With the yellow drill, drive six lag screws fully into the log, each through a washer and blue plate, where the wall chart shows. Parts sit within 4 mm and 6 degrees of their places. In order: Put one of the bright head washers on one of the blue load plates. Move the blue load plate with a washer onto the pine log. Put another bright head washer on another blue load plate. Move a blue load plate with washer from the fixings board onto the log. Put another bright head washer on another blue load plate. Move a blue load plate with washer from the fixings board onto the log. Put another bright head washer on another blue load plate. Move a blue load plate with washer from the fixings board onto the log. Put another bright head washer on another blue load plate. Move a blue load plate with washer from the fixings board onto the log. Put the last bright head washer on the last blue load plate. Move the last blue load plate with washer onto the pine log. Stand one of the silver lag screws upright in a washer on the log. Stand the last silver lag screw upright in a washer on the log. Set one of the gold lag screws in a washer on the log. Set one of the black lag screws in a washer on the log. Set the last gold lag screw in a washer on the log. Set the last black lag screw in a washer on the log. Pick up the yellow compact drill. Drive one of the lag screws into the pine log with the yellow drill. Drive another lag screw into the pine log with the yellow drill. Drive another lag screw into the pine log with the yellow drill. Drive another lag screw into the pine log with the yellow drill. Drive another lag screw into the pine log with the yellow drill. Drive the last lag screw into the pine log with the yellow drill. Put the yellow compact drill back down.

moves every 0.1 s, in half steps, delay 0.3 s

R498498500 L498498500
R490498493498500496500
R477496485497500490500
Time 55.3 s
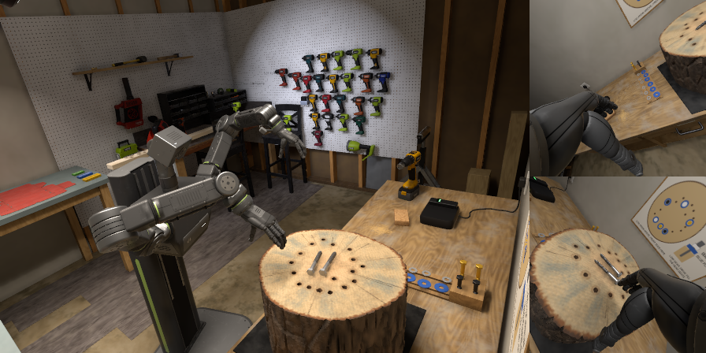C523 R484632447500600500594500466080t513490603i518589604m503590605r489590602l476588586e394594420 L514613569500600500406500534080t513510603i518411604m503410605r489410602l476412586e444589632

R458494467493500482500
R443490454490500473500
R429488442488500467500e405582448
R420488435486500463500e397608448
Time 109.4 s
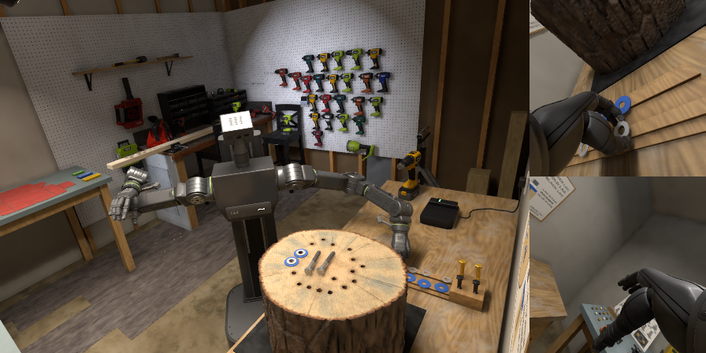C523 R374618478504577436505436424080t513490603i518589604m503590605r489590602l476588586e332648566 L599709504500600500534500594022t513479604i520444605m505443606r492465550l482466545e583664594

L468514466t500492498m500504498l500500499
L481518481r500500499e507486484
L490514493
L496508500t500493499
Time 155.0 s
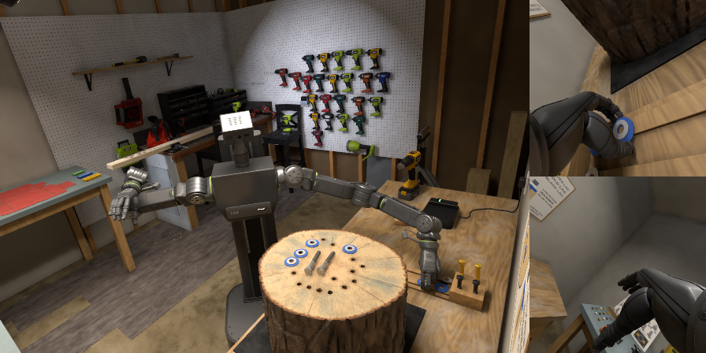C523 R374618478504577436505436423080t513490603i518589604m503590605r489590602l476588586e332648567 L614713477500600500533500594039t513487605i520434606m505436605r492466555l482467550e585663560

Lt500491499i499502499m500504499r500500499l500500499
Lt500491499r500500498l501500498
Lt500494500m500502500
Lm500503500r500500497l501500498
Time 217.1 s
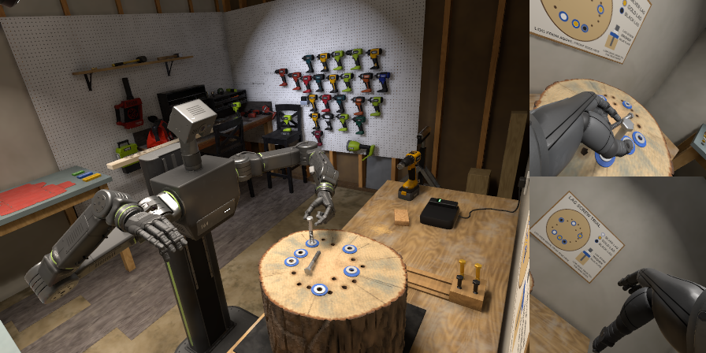C523 R438596393551577460560436453080t513490603i518589604m503590605r489590602l476588586e343625421 L519632470425542449442493581018t513483605i513440605m505464563r492466555l482467550e531617586

L486456467524490475500t499499500i499502500m500499500
L486476461528486472500t500495499i500505499
L487488457530486470500t501488497i502511497m500500498r500500498l500500498
L487492457532484468500t500498500i500502500m500501500r499500500l500499500
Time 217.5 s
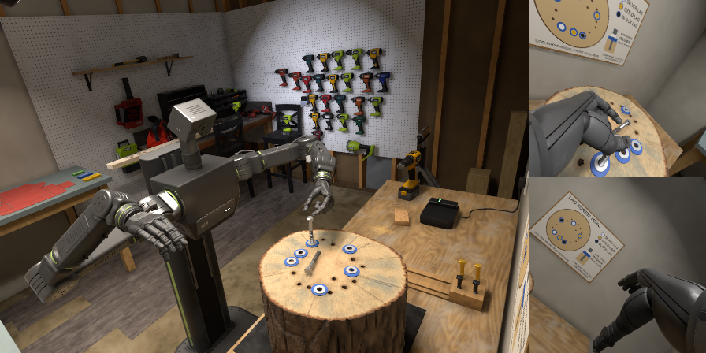C523 R438596393551577460560436453080t513490603i518589604m503590605r489590602l476588586e343625421 L518623467430552451438491578009t513476604i513446604m505464562r492466555l482467550e532608582

L487494455532484466500t500504501i499495501m500500501r500500501l500500501e491424423
L487494455532484466500t499508502m500500501r500500501l500500501e485424417
L485496455530484466500e479428415
L485500457530484468500e473434410
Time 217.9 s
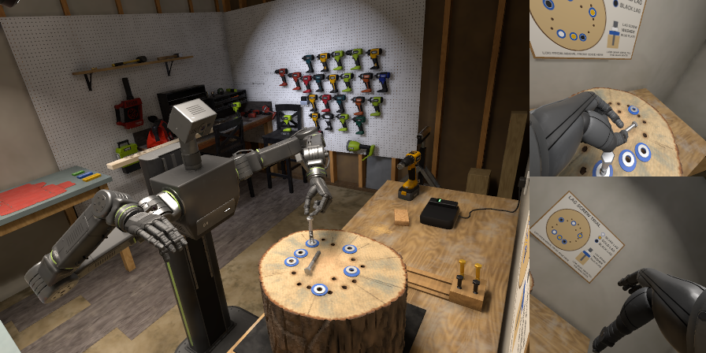C523 R438596393550577460560436453080t513490603i518589604m503590605r489590602l476588586e343625421 L517622460444571457431489571004t513473603i513449604m505464562r492467555l482467550e532596570

L485510457530484468500
L485520455532484468500
L485532455532486466500
L485544455532486466500
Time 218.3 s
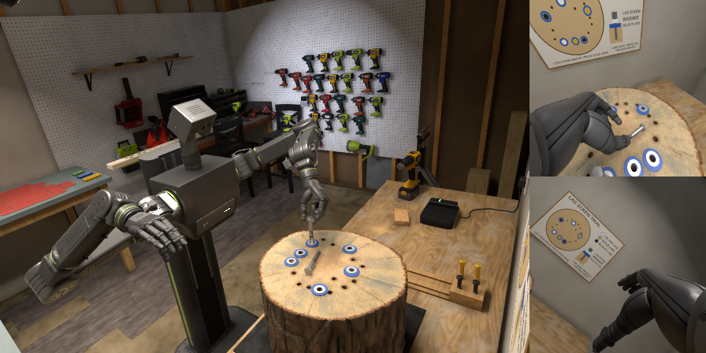C523 R438596393550577460560436453080t513490603i518589604m503590605r489590602l476588586e343625421 L515622453460585466424489564011t513477604i513444605m505464562r492466555l482467550e530588560

L485556455530486466500
L485566457530486468500
L484572461528486472500e446500395
L488568467524488475500
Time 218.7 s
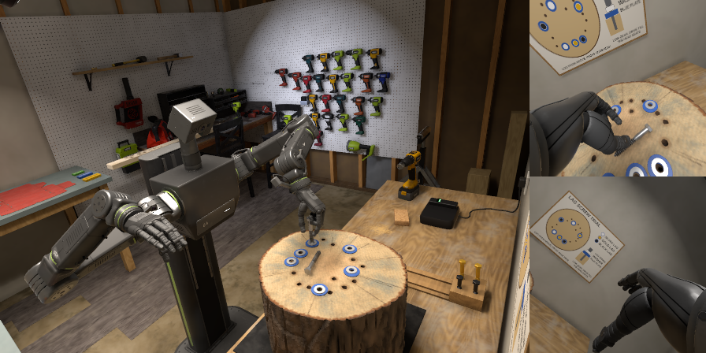C523 R438596393550577460560436453080t513490603i518589604m503590605r489590602l476588586e343625421 L514630445482597483416493554011t512478605i513444605m505464562r492467555l482467550e522580539

L490556473519490479500e454506425
L493540484513494485500e463502448
hold
hold
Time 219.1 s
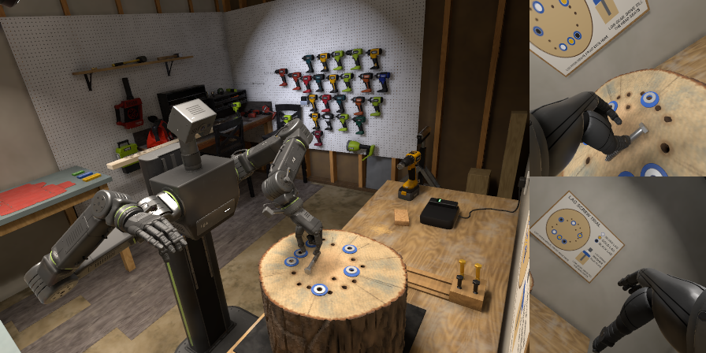C523 R438596393550577460560436453080t513490603i518589604m503590605r489590602l476588586e343625421 L512641438496600497412498547011t512478605i513444605m505464562r492467555l482467550e515580523

hold
hold
hold
hold
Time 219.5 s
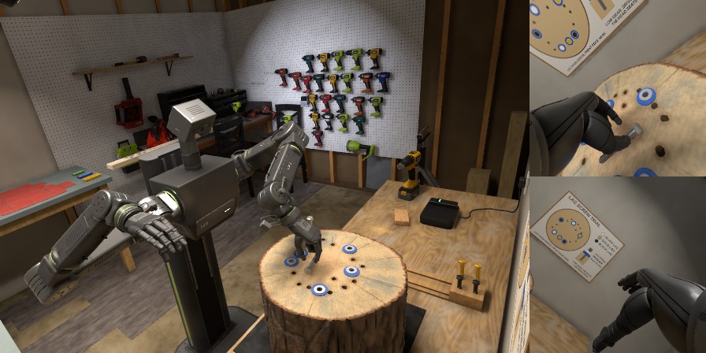C523 R438596393551577460560436453080t513490603i518589604m503590605r489590602l476588586e343625421 L512644437500600500411500546011t512478605i513444605m505464562r492467555l482467550e512580519

L498510502
L498522500
L498528500
L498526500
L498524502
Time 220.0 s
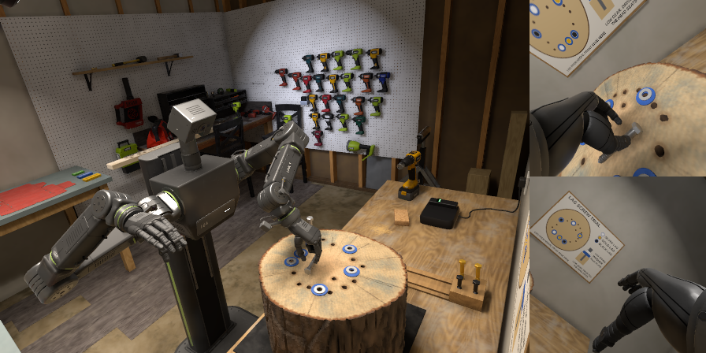C523 R438596393551577460560436453080t513490603i518589604m503590605r489590602l476588586e343625421 L512645437500600500411500546011t512478605i513444605m505464562r492467555l482467550e512580519

L498522502
hold
hold
hold
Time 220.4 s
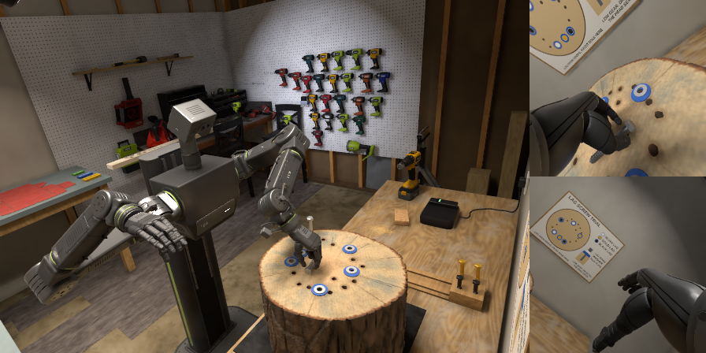C523 R438596393551577460560436453080t513490603i518589604m503590605r489590602l476588586e343625421 L512650437500600500411500546011t512478605i513444605m505464562r492467555l482467550e512583518

hold
Lt500497500i500502500
Lt500494500i500504500
hold
Lt500495500i500504500
Lt500501500i500504500
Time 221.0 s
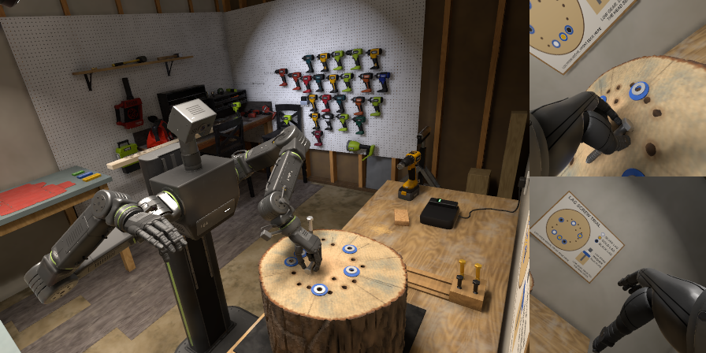C523 R438596393551577460560436453080t513490603i518589604m503590605r489590602l476588586e343625421 L512651437500600500411500546009t512476605i513445605m505464562r492467555l482467550e512583517

Lt500501500i500504500
Li501505500
Lt500495499i500503499
Lt501490497i501506497m500500498r500499498l500500499
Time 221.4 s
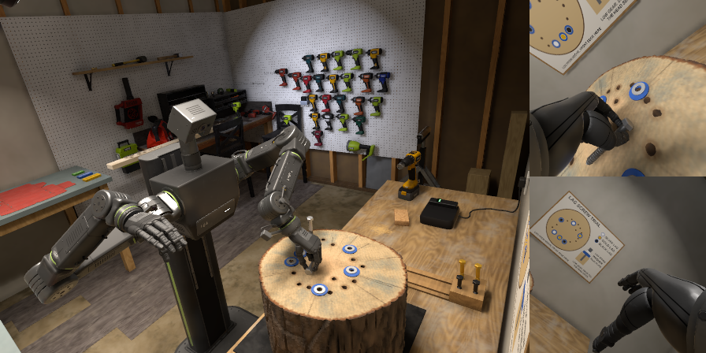C523 R438596393551577460560436453080t513490603i518589604m503590605r489590602l476588586e343625421 L512651437500600500411500546003t513472605i513449605m505464562r492467555l482467550e512583517

Lt502486496i502510496m500500497r500500497l501500498
Lt501488496i502510496
Lm500500497r500500498l501500498
Lm500500497r500500498l500500498
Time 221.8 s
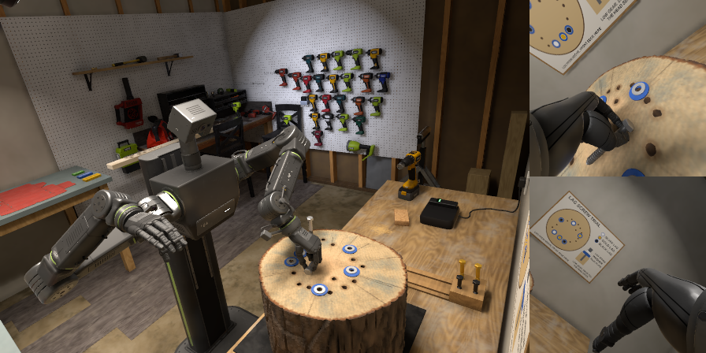C523 R438596393551577460560436453080t513490603i518589604m503590605r489590602l476588586e343625421 L512651437500600500411500546002t513472604i513451605m505464562r492466555l482467550e512583517

Lt501490497r500500498l500500498
Lm500500497r500500498l500500498
hold
Lm500500498r500500498l500500498
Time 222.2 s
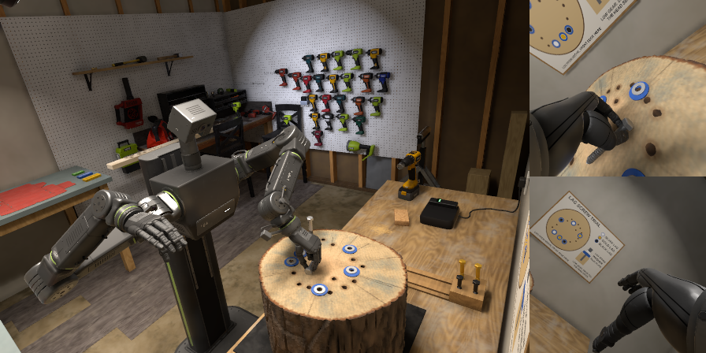C523 R438596393551577460560436453080t513490603i518589604m503590605r489590602l476588586e343625421 L512651437500600500411500546000t513470604i514451605m505463558r492466552l483467547e512583517

L500488502m500500498r500500498
L500466502
L500434502e491470513
L502402504498500502500m500499499r500499499l500499499e483452521
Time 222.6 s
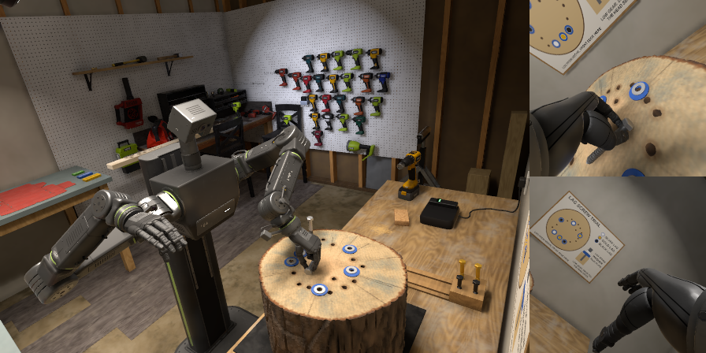C523 R438596393551577460560436453080t513490603i518589604m503590605r489590602l476588586e343625421 L512651437500600500411500546000t513470604i514451605m505463555r492466550l482467545e512583517

L510394503490498505500e490452531
L526406500477498511500e509468543
L540432496467498516500e531492552
L550458495461498520500r499499499l500499499e545510555
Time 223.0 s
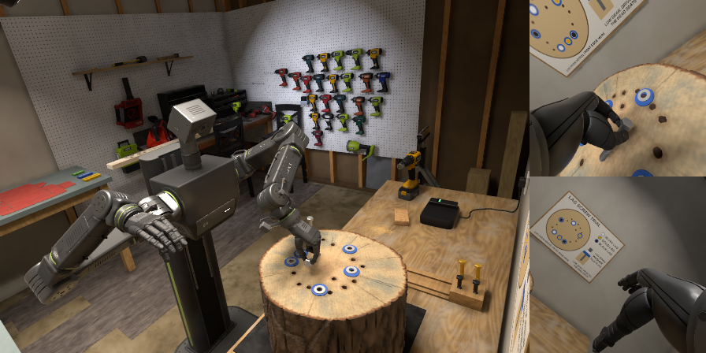C523 R438596393551577460560436453080t513490603i518589604m503590605r489590602l476588586e343625421 L512640437500600500411500546001t513470604i514451605m505463553r492466548l482466544e511577521

L555474493456498523500e549522555
L555480493454498523500
L553482493454498523500
L553484493455498521500
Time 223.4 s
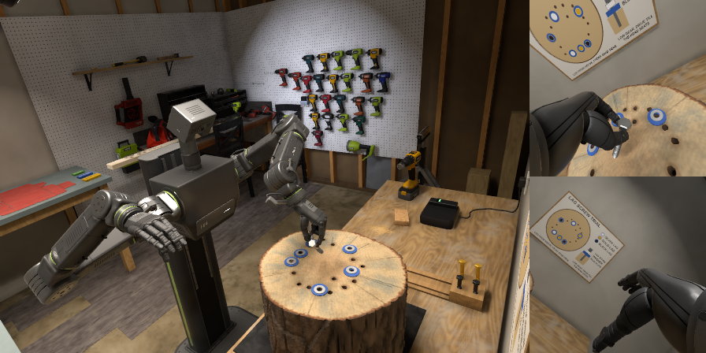C523 R438596393551577460560436453080t513490603i518589604m503590605r489590602l476588586e343625421 L518629435491598481411500545001t513471604i514452605m505462553r492465547l482465543e517577530

L553484493455496521500
L555486493455496521500
L555486493457498521500
L553486493455498521500e530546534
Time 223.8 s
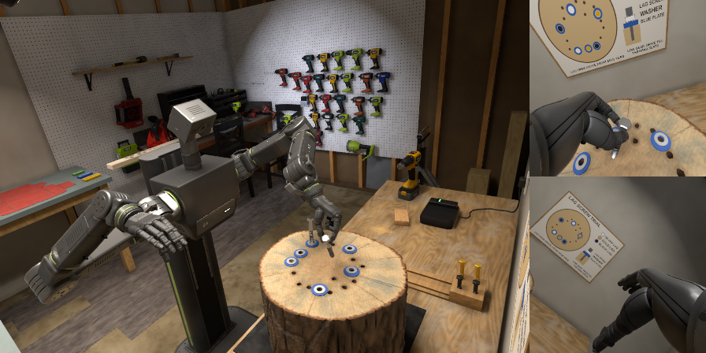C523 R438596393551577460560436453080t513490603i518589604m503590605r489590602l476588586e343625421 L525626433481590460410500544001t513471604i514452605m505462553r491465547l482465543e522581536

L551486493457498521500e526546530
L549488493459498522500e523546523
L542490495465498518500e519544517
L532492496471498514500e513536511
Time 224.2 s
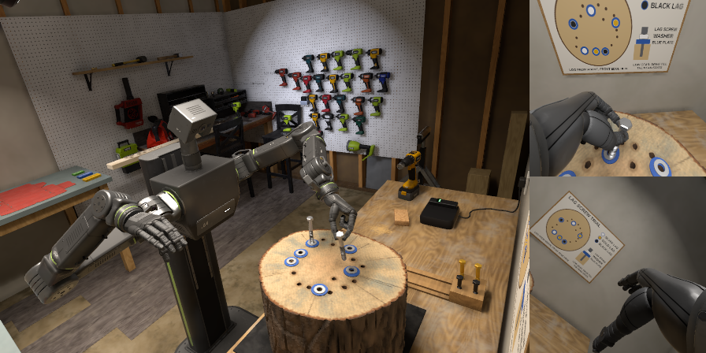C523 R438596393551577460560436453080t513490603i518589604m503590605r489590602l476588586e343625421 L534624430472574439409501542001t512470604i514452605m505462553r491465547l482465543e528588543

L522494499479498509500
L512496501
hold
hold
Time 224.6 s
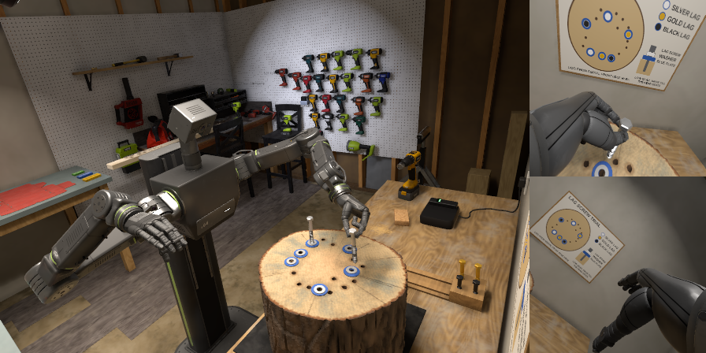C523 R438596393551577460560436453080t513490603i518589604m503590605r489590602l476588586e343625421 L542622428465555424409500541001t512470604i514452605m505462553r491465547l482465543e532596547

hold
L495508512500500502500
L491520519500500504500
L488530525502500506500
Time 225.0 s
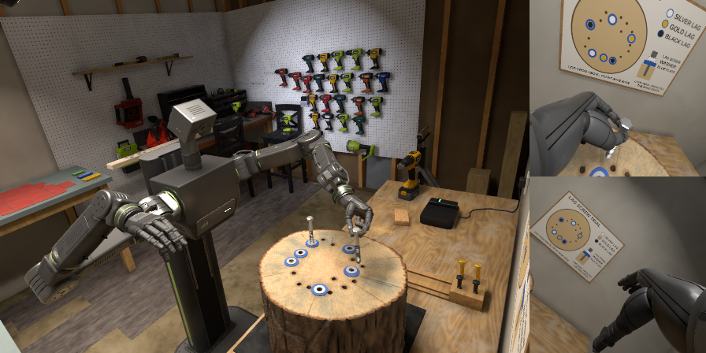C523 R438596393551577460560436453080t513490603i518589604m503590605r489590602l476588586e343625421 L543621428465551422409500541001t512470604i514452605m505462553r491465547l482465543e532597547

L488534525502500506500t503489497r500499500
L493530520
L495524514
L498518508
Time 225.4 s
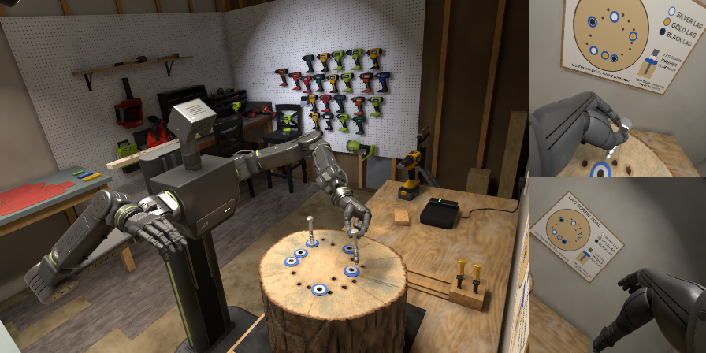C523 R438596393551577460560436453080t513490603i518589604m503590605r489590602l476588586e343625421 L542624430464551422409499541001t512470604i514452605m505462553r491465547l482465543e533599549

L498514506
L500512504
L500512504
L500512502
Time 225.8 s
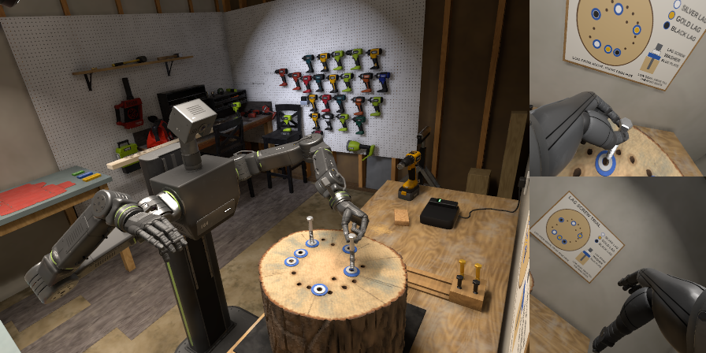C523 R438596393551577460560436453080t513490603i518589604m503590605r489590602l476588586e343625421 L541629432463551422409497541001t513470604i514451605m505462553r491464547l482465542e534602551

L500512502
L502512502
L502512502
hold
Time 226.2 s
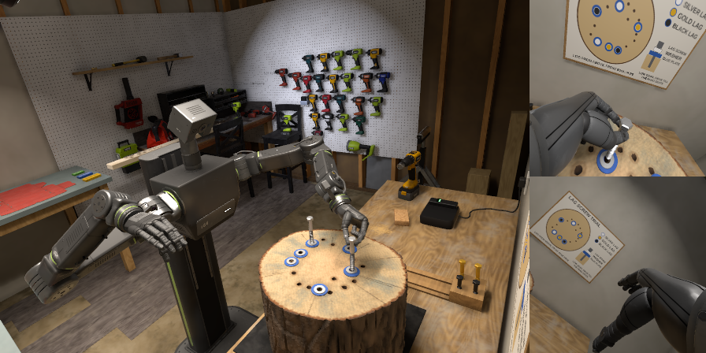C523 R438596393551577460560436453080t513490603i518589604m503590605r489590602l476588586e343625421 L541631432463551422409496541001t513470604i514451605m505462553r491464547l482465542e534603551

L500504504
hold
hold
hold
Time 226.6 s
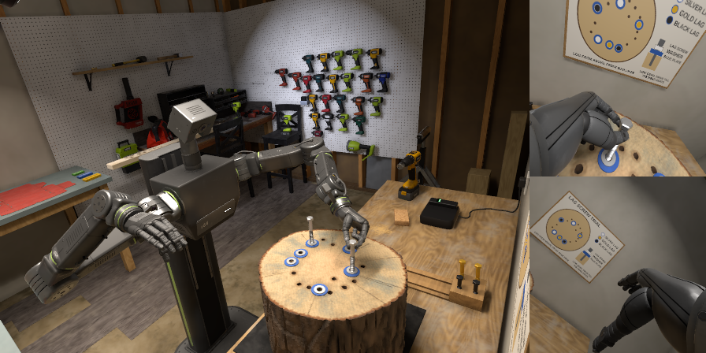C523 R438596393551577460560436453080t513490603i518589604m503590605r489590602l476588586e343625421 L541633432463551422409497541001t513470604i514451605m505462553r491464547l482465542e534605551

hold
Lt501494498i500505498
Lt501500500i500501500
Lt500501500i500499500
Lt500502500i500499500
Lt500502500i500498500
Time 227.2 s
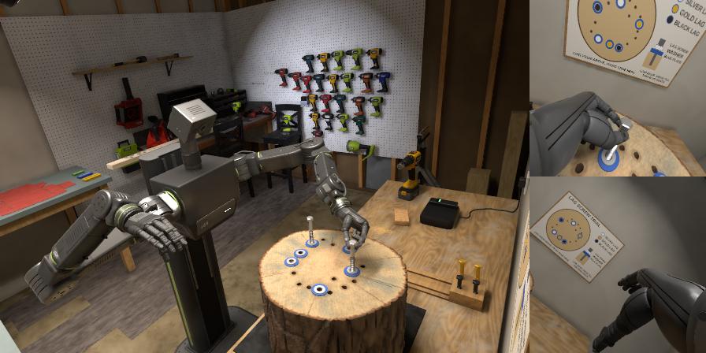C523 R438596393551577460560436453080t513490603i518589604m503590605r489590602l476588586e343625421 L541633432463551422409496541001t513471604i513451605m505462553r491464547l482465542e534605551

Lt500503500i500497500
Lt501509499i500491500m500501503r500501503l500501503
Lt501513499i500489500m500502504
Li499491500m500501506r500502506l501502505
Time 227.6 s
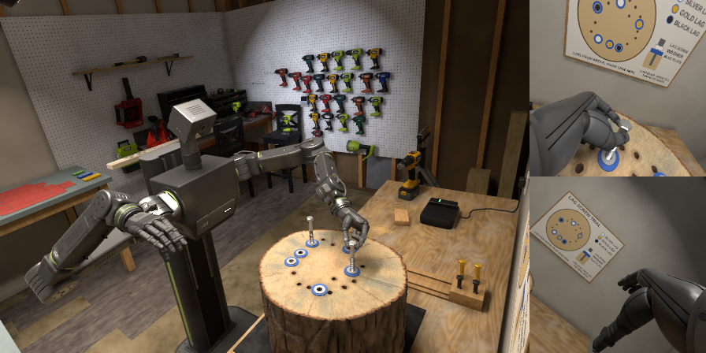C523 R438596393551577460560436453080t513490603i518589604m503590605r489590602l476588586e343625421 L541633432463551422409497541005t512474605i513449605m505462553r491464547l482465542e534605551

Lt500505500m500500505l500501502
Lt499500500m500499505r500500503
Lr500500502l500500501
Lm500500502r500500502
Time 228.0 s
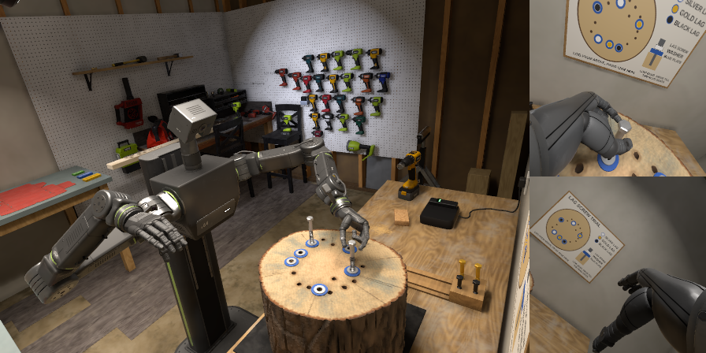C523 R438596393551577460560436453080t513490603i518589604m503590605r489590602l476588586e343625421 L541633432463551422409497541022t513486604i513438605m505464558r492466551l482467546e534605551

hold
Ll501500501
Lr500500501l500500501
Ll500500501
Ll500500502
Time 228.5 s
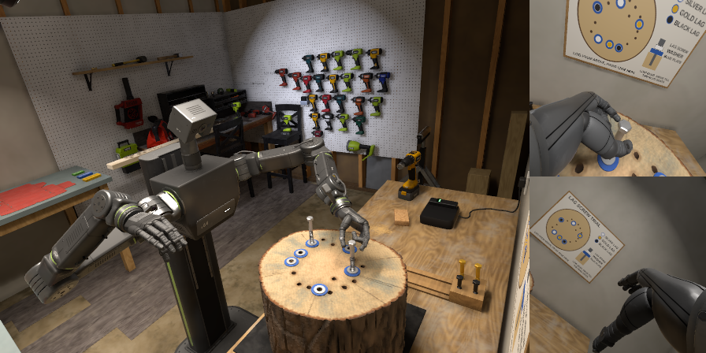C523 R438596393551577460560436453080t513490603i518589604m503590605r489590602l476588586e343625421 L541633432463551422409497541021t512485604i513438605m505464562r492466555l482467549e534605551

L500496502
L500478502e496478498
L500458508
L508446531502496500500
L516450561504492498500
L528476592508490498500
L537504614510488499500e500492598
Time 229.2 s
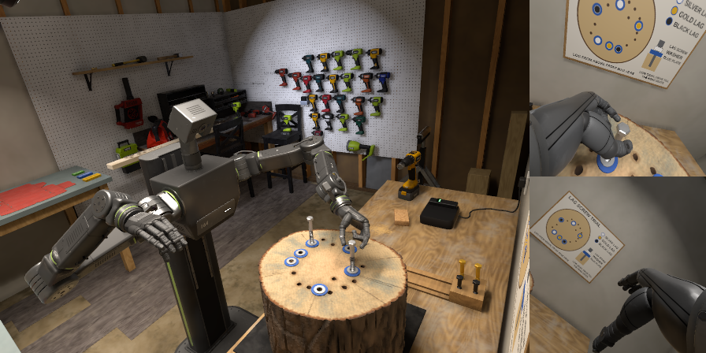C523 R438596393551577460560436453080t513490603i518589604m503590605r489590602l476588586e343625421 L541629433463551422409497541021t512485604i513438605m505464562r492466556l482467550e534601552

L540526627510486499500e497506608
L540534631510484499500e493516612
L540538631510484497500e487520611
L540538631510484497500e481524607
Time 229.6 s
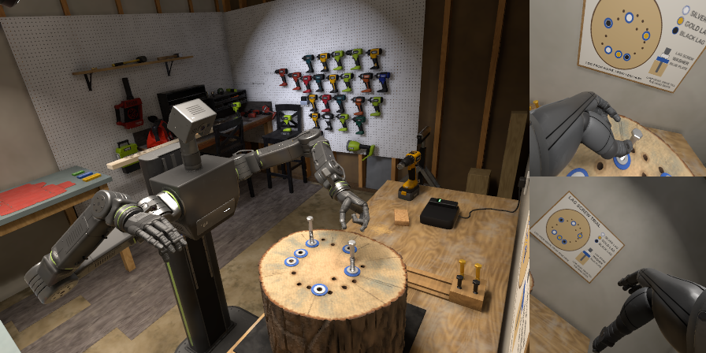C523 R438596393551577460560436453080t513490603i518589604m503590605r489590602l476588586e343625421 L546626447469554422406496535021t512485604i513438605m505464562r492466556l482467550e533599567

L540540633512484499500e473522607
L540540633512486499500
L542540631512484499500
L540540631512484499500
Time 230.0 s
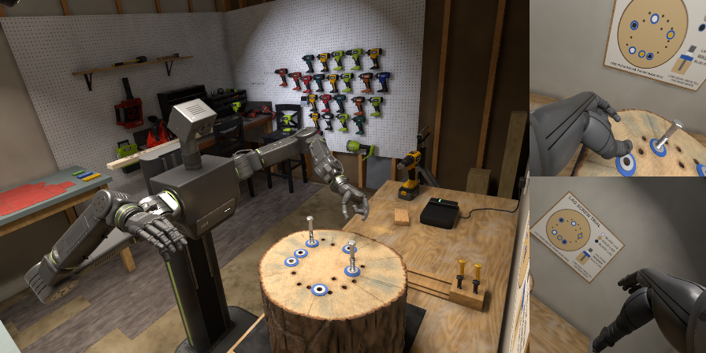C523 R438596393551577460560436453080t513490603i518589604m503590605r489590602l476588586e343625421 L552632466476558422404496526021t512485604i513438605m505464562r492466556l482467550e532602581

L540540631512484497500
L540538631512484497500
L542538631510484497500
L540538631510484499500
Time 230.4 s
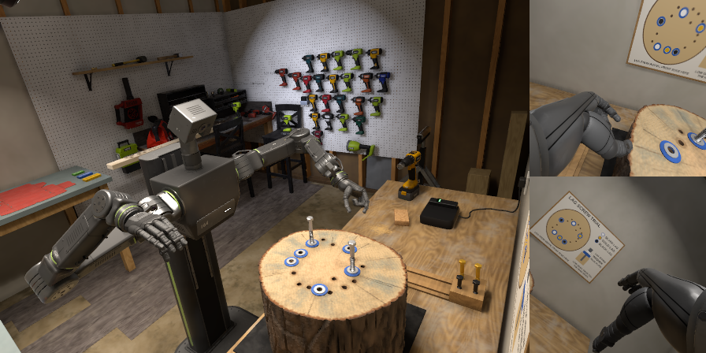C523 R438596393551577460560436453080t513490603i518589604m503590605r489590602l476588586e343625421 L560639490485564425401495516021t512485604i513438605m505464562r492466556l482467550e523609602

L540540631510484499500
L540540631512484499500
L542538629512484497500
L540538629512484497500e439532548
